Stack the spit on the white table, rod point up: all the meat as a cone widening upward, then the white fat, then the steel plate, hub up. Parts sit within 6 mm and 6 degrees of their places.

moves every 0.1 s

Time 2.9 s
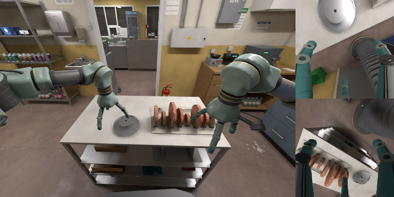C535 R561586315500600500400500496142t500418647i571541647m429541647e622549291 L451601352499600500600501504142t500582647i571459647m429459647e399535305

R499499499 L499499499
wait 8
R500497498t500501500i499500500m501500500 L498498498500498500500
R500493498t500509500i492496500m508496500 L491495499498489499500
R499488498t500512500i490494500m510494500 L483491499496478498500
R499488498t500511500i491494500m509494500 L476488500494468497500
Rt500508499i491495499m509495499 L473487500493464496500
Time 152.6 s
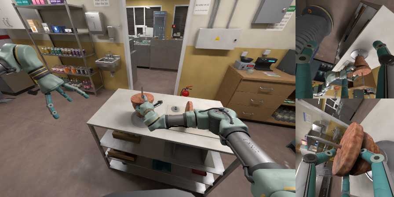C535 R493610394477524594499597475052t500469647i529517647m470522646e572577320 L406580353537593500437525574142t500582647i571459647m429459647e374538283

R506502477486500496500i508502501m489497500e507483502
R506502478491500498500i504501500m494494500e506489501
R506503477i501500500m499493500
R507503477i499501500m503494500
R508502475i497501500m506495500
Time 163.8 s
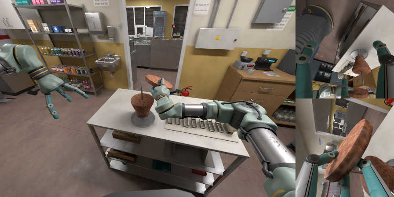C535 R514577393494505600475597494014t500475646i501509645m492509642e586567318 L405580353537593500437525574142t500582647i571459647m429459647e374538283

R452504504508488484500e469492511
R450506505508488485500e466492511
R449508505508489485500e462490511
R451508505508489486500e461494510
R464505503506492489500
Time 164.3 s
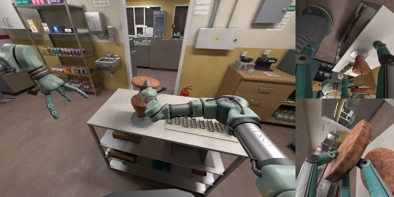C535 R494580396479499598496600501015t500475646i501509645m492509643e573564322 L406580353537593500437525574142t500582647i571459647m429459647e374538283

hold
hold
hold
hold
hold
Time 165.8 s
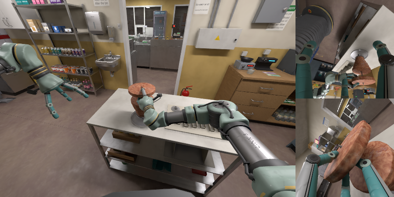C535 R491595396475499597508600503015t500475646i501509645m492509643e570570322 L406579353537593500437525574142t500582647i571459647m429459647e374537283

R501520499496500499500
R501516499497500499500
R501510498
R501504498
R501500498500500500500
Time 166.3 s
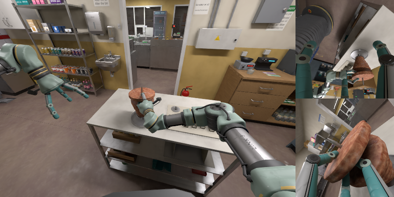C535 R491602397475504597510600499015t500475646i501509645m492509643e569573322 L406580353537593500437525574142t500582647i571459647m429459647e374538283

hold
hold
hold
R502498498500500500500t500526487i474480475m523484481
Rt500509497i490492493m509494495
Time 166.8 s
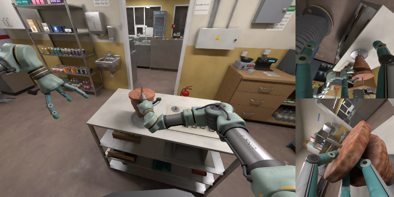C535 R491603396475505597510599497015t500475646i501509645m492509643e569573322 L406580353537593500437525574142t500582647i571459647m429459647e374538283

Rt500499500i501500500m499500500
R502498497t500498500i502500500m499501500
Rt500496500i503500500m498501500
R502499496500500500500t500495500i503499499m497500500
R503500493494500498500t500491500i517505499m487504501
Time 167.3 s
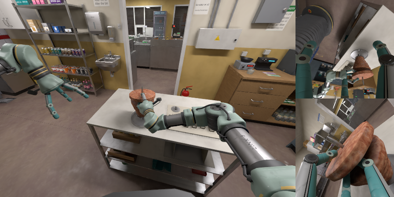C535 R491603396475505597510599497026t500470646i505515646m488513644e569573322 L406580353537593500437525574142t500582647i571459647m429459647e374538283

R504501489487500496500t500494500i525505499m483505502
R505501485481500495500t500499500i527505499m481505502
R506501481479500495500t500503500i522503499m484503502
R506502479481500495500i515499499m488502502
R506502477484500496500i510495500
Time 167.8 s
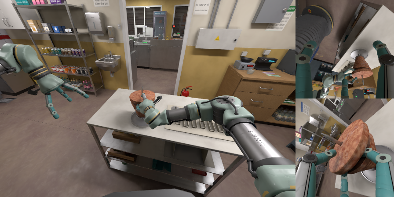C535 R493605391476528593515596475058t500469646i536522645m466517647e572565322 L406580353537593500437525574142t500582647i571459647m429459647e374538283

R506502477490500497500i505493500m497500501
R507503477494500498500t500500501i500492501m501500501
R507503476i496492501m503500501
R508502475i493492501m506499500e507503498
R509499470i492492500m507499499e508501498
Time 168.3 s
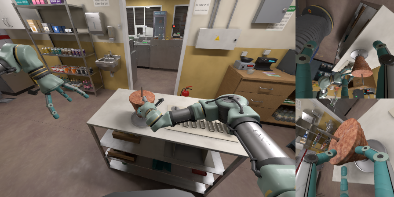C535 R495606382477535591517593468054t500469647i535514646m468516648e575563322 L406580353537593500437525574142t500582647i571459647m429459647e374538283

R510497466i492498500m506499499
R508496472i494502500
hold
hold
hold
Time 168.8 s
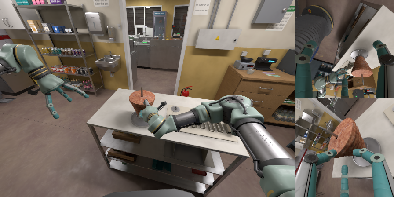C535 R497605374477535591517593468047t500469647i528515646m473516647e578563321 L406580353537593500437525574142t500582647i571459647m429459647e374538284

hold
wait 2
R521502497499505506500
R541506495498510512500
R559509494498515517500
R566510493498517519500
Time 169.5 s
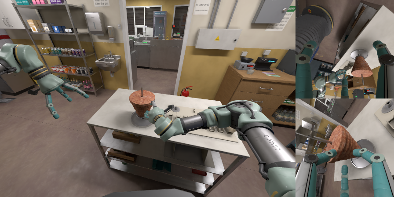C535 R509607373482535592503594465047t500469647i528515646m473516647e585567318 L406580353537593500437525574142t500582647i571459647m429459647e374538284

R568510493498517519500
R568509493497517520500e548516472
R567509493497517520500e548512470
R567509493497517520500e544509469
R567510493497517519500e543508467
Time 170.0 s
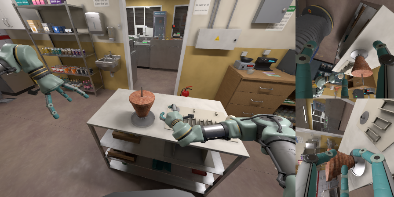C535 R534612371494535594471589465047t500469647i528515646m473516647e604574307 L405580353537593500437525574142t500582647i571459647m429459647e374538284

R568510493497517519500e542506465
R568510493497517519500e539504464
R568510493497518520500e538501463
R567510493497518520500e535499463
R567509494498518520500e534497462
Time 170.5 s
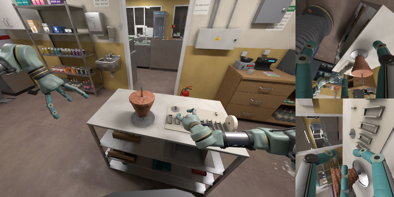C535 R560616369506539592442576472047t500469647i528515646m473516647e619576293 L405580354537593500437525574142t500582647i571459647m429459647e373538284

R567509494498517519500e531493463
R567509494497517519500
R567509493497517519500
R568509493497517520500
R568509493497517520500
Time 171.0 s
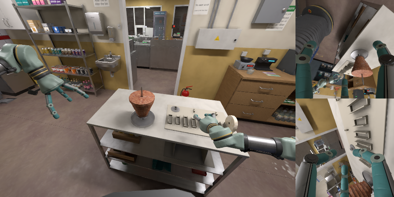C535 R586620366516545588419557485047t500469647i528515646m473516647e631572278 L405579354537593500437525574142t500582647i571459647m429459647e373538284

R568509494497517520500
R567509494497517519500
R567509494497517519500
R567509494497517519500
R567509494497518519500
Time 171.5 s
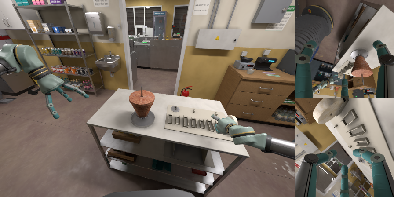C535 R612625364522553582406534503047t500469647i528515646m473516647e638568264 L405579354537593500437525574142t500582647i571459647m429459647e373538284

R567509494497518519500
R567509494497518519500
R568509493497517520500
R564508494498516519500
R548505495499512514500
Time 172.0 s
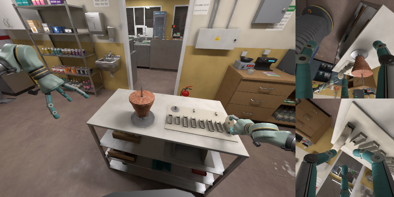C535 R638629362525562574404510525047t500469647i528515646m473516647e640565256 L405579354537593500437525574142t500582647i571459647m429459647e373538284

hold
hold
hold
R500498499
hold
R500499500
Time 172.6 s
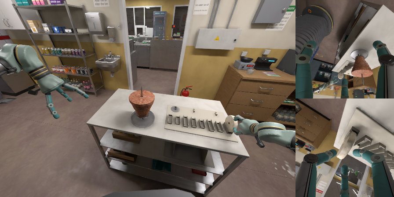C535 R642629362526563573404506529047t500469647i528515646m473516647e641564255 L405579354537593500437525574142t500582647i571459647m429459647e373538284

R499506505499500500500
R499514511499501500500
R500520518e491510527
R502522522
R503518521
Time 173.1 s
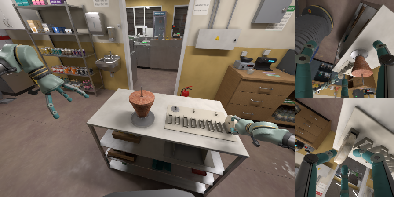C535 R643635366526564572405506529047t500469647i528515646m473516647e639567261 L405580354537593500437525574142t500582647i571459647m429459647e373538284

R503514517500500499500
R502508510
hold
hold
hold
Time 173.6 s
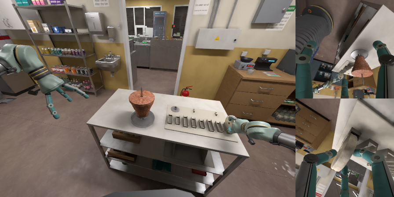C535 R644639371527564572405507529047t500469647i528515646m473516647e637569266 L405580354537593500437525574142t500582647i571459647m429459647e373538284

hold
hold
hold
hold
R499498499
R498499499
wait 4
Rt500506500i496499501m505497500
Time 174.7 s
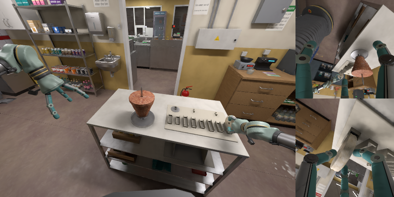C535 R643639371527564572405507529047t500469647i528515646m473516647e637570266 L405580354537593500437525574142t500582647i571459647m429459647e373538284

hold
Rt500506500i496498500
Rt500501500i495497500m505497500
Ri495497500m505497500
Ri495497500m505497500
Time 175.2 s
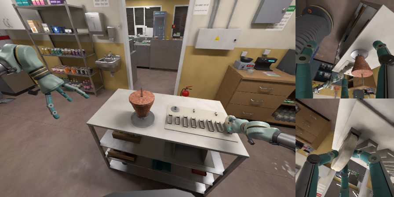C535 R643639371527564572405507529035t500473647i522513647m479512647e637570266 L405580354537593500437525574142t500582647i571459647m429459647e373538284

Rt500500499i495497499m505497499
Ri494497499m500500499
Ri495497499
Ri496497500
Ri496497500
Ri496497500
